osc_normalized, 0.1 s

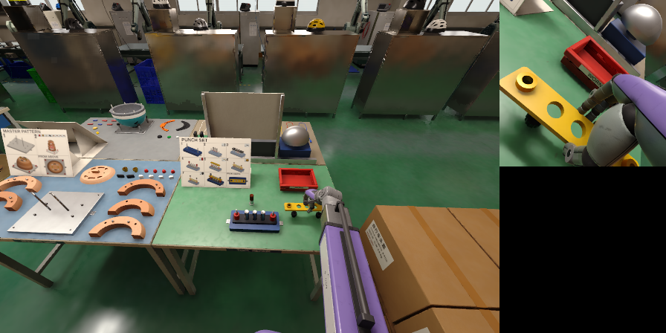R 699 10 94, -1 4 -100, 97 26 0, 39, tips 15 18 122, 21 72 123, 4 71 123, -12 69 120, -28 67 107. Base. Camera 40 186 894, 74 13 -66, 17 -98 0

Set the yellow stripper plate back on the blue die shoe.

[-0.031, 0.102, 0.069, 0.000, 0.000, 0.000, 0.49, 0.000, 0.000, 0.000, 0.000, 0.000, 0.000, 0.000, 0.000, 0.000, 0.000, 0.000, 0.000, 0.000, 0.000, 0.000, 0.000, 0.000, 0.000]
